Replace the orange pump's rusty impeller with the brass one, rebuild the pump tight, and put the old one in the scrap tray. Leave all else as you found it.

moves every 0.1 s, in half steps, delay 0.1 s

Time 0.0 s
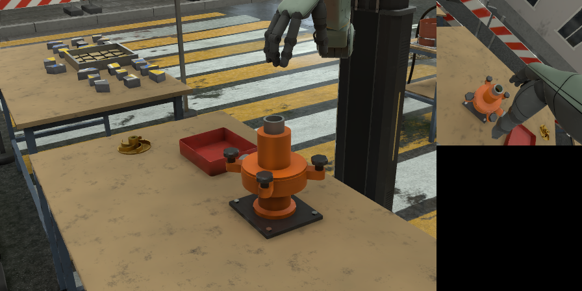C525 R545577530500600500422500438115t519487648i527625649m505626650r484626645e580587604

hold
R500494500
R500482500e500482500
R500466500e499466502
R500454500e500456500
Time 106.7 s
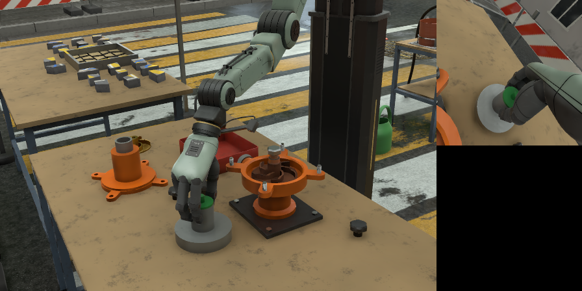C525 R484653490500600500451500413046t520522649i530588650m508587650r487552568e537575591

hold
Rt500500499i500501500
R501500503t500500499i500501500m500501500
Rt500497500i500504500m500504500
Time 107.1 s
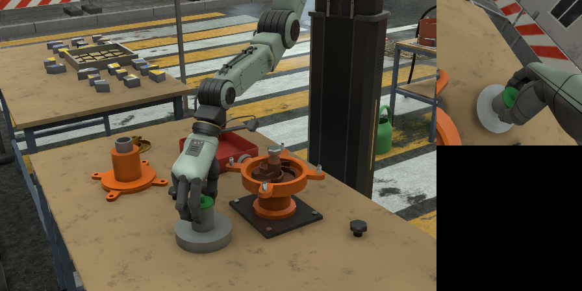C525 R484652490500600500451500413050t519520648i531589650m507589650r487552568e537575591

Rt500493501i500508500m500508500r500498504
Rt500492501i500510500m500511500r500497507
Rt500491500i500510500m500511500r500497508
Rt500495500i500506500r500499507
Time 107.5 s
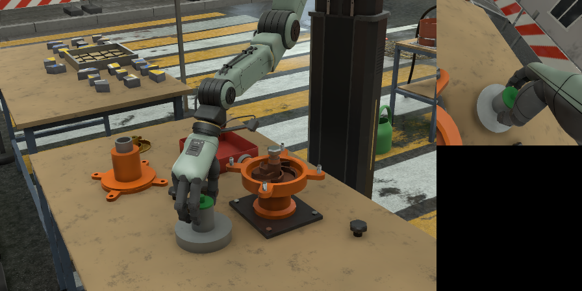C525 R484653491500600500451500413068t519512649i531600650m508600650r487549574e538575591

R500500500
Rr500500503
Rm501500500
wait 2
R500482500t500502500i500498500m500498500
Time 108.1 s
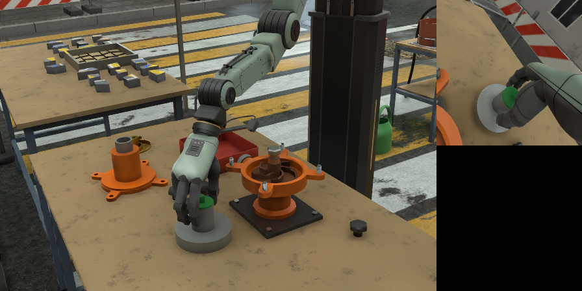C525 R484653491500600500451500413074t519509649i531602650m508603650r487548579e537575591

R500460500t500505500i500494500m500494500
R502438501500504500500t500509500i500491500m500491500
R504426502500508500500t500510500i500495500m500490500
R510424507502518501500t500503500i500495500m500495500
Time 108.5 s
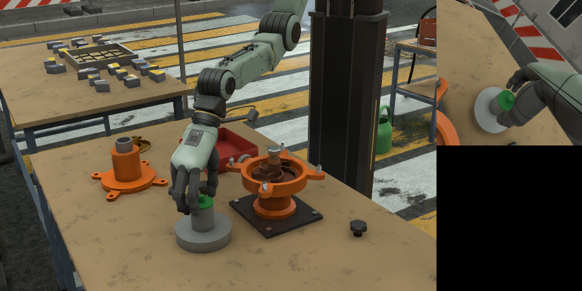C525 R484642491500600499450499414061t519516649i531596650m508596650r487548579e539578593

R521432512503530499500t500503500i500496500m500496500
R538442519501542498500t500499500i500499500m500499500
R552444526500550500500t501508499i500497500m500495499r500500499
R564452534502556501500t500501500i500499500m500499500r500500501
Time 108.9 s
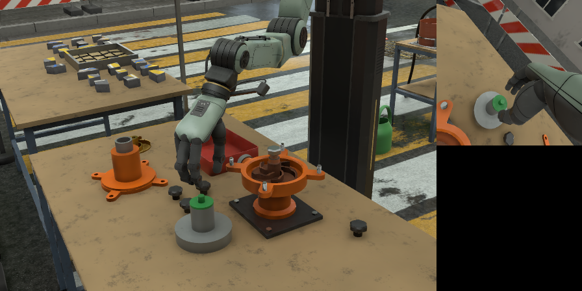C525 R489629493500600499433500426053t519519649i531592650m508591650r487548579e545581595

R572460540503562499500t500503500i500498500m500499500r500501500
R579468543503568499500t500499500m500502500r500500501
R585472544503572499500
R585478544503568499500t500499500m500501500
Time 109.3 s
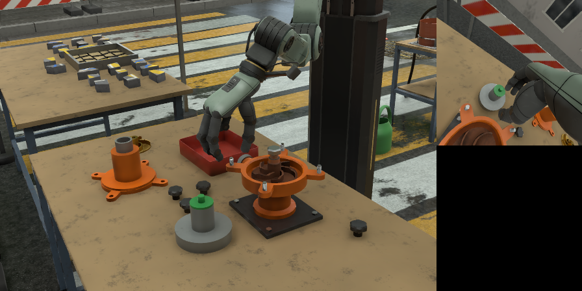C525 R506619503500600499405500470049t520522649i531590650m508590650r487549580e559586596

R583484543503562499500
R573496538503550499500
R558508531504538500500
R537528520505526498500
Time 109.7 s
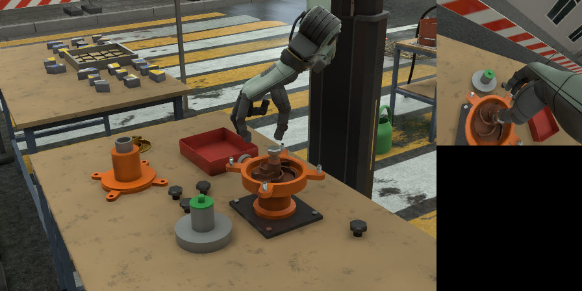C525 R522616511500600498400500509050t520521649i531590650m508591650r487548580e566586594

R518544509503516499500
R505546503
R502538501501502498500
R500520500
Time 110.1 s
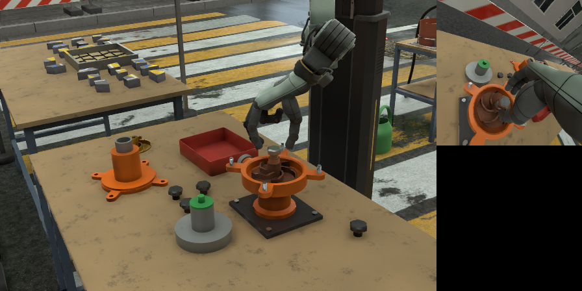C525 R527624513499600500403499522050t520521649i531590650m508591650r487548580e568586594

R499506502
hold
hold
R500500500t500502500i500498500m500499500
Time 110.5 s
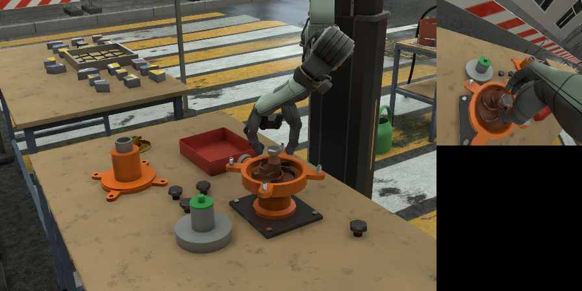C525 R527627514500600500403500523049t520522649i531590650m508591650r487548580e568587595

Rt500505500i500495500m500495500
Rt500508500i500492500m500492500
Rt500511500i500490500m500490500
Rt500511500i500489500m500489500
Rt500510500i500494500m500490500
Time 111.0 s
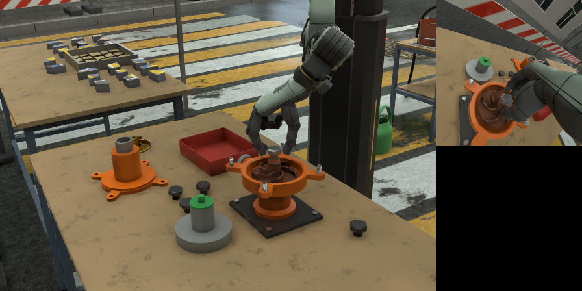C525 R527627514500600500403500523029t520532649i531580650m508580650r487548580e568587595

Rt500500499i500499500m499500500
Rt501513496i499493498m499495497r500500498
Rt502527490i498486495m499489494r500500496
Rt504539485i497480493m499483492
R500500500500498500500t504537485r500500496
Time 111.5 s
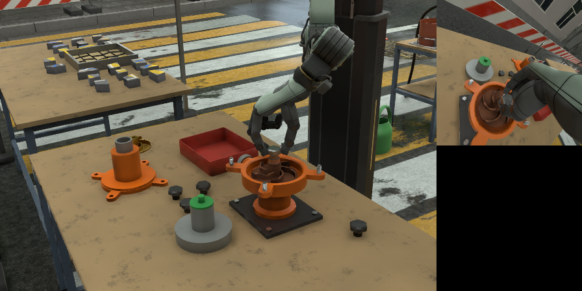C525 R527627514500600500403500523025t520534648i531578650m508578649r487548577e568587595

R500498500500484500500i497480493m500483493r500500497
R500498500500466500500r500500497
R498498499500452500500t503536486r500500497
R498498499500442500500
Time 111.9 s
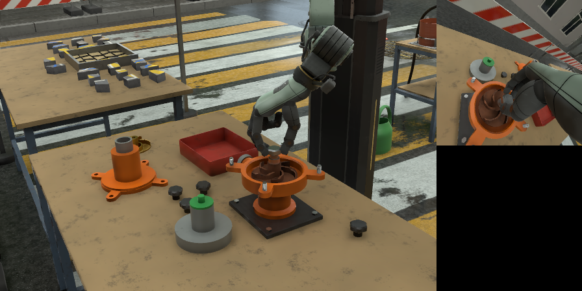C525 R527627514500600500401500510024t523534648i531578650m508577649r487548574e568589598

R499498497498434499500t498537485m500486494r500501497
R500498496497434501500
R501500498499436502500t498537485r500501497
R501500498499436502500
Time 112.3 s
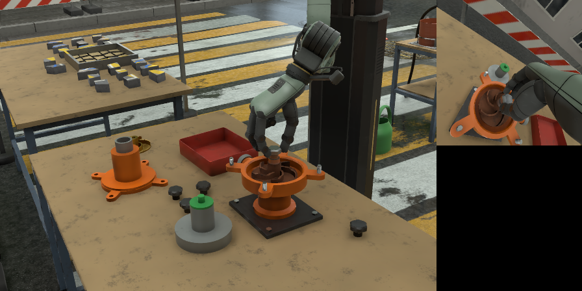C525 R527627514500600500406500465024t522534648i531578650m508577649r487549570e568595609

R499500497498444499500m499483493r500501498
R498498499498456499500
R498498499500474500500r499502499
hold
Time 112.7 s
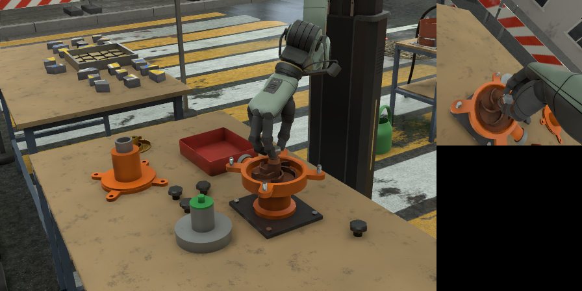C525 R527627514500600500431500428024t519534648i531577650m508578649r487550568e565598617

hold
Rt502530490i498484495m500486495
Rt501512497i499494498m500494498
Rt500499500i499500500m499500500
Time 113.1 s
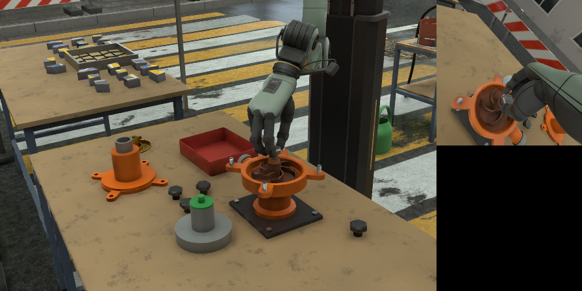C525 R527627514500600500432500427024t519534648i531577650m508578650r486552567e565599617

Ri499501500m500501500
R500500500i500501500
Rt500501500i500501500m500501500
Rt500499500i500503500m500503500
Rt500495500i500507500m500507500r500498503
